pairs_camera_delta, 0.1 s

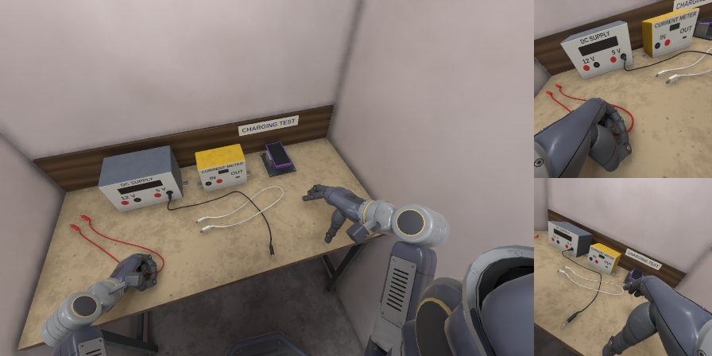R 129 100 590, -37 54 76, -37 -83 41, 96, tips 15 -12 123, 21 106 124, 4 106 125, -13 107 122, -28 104 102. L -316 271 658, 35 49 80, 39 70 -60, 0, tips 18 -38 107, 20 -51 109, 7 -43 74, -10 -40 66, -21 -39 60. Base. Camera 672, 0 -65 -76

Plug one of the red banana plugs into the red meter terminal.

R: position x=+0 y=+0 z=+0 | L: position x=+1 y=+2 z=+0 rotation rx=-0.1 ry=+0.1 rz=+0.0 thumb thumb_x=+2 thumb_y=-19 thumb_z=-13 index index_x=+4 index_y=+18 index_z=-14 middle middle_x=+0 middle_y=+0 middle_z=-3 ring ring_x=+0 ring_y=+0 ring_z=-3 little little_x=+0 little_y=+0 little_z=-2 | base forward=+0 left=+0 turn_left=+0.0
